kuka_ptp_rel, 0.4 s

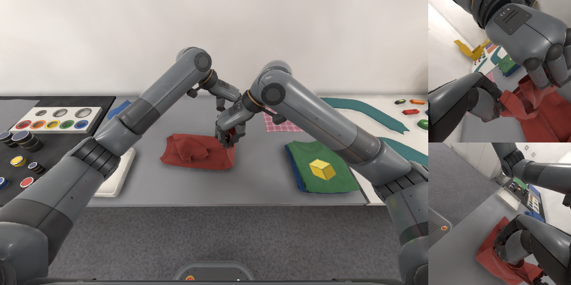R joints 44 47 -34 122 85 -86 -22, 470 -52 924, -1 -9 -100, -1 100 -9, 0, tips 16 45 120, 24 58 124, 6 57 124, -13 53 121. L joints 57 24 -35 85 80 -80 -35, 595 -53 924, 1 -8 -100, 0 100 -8, 0, tips 18 -43 121, 25 -60 125, 6 -59 124, -13 -53 121. Torso joints 582. Base. Head 0 50. Camera 127 0 1333, 64 0 -77, 0 -100 0

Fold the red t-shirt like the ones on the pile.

R: PTP_REL {A1 4.61, A2 -4.10, A3 -4.43, A4 -2.18, A5 -2.91, A6 -1.10, A7 3.80}
R: GRIP(0.4)
L: PTP_REL {A1 -3.44, A2 3.13, A3 3.42, A4 2.52, A5 2.68, A6 -0.30, A7 -2.81}
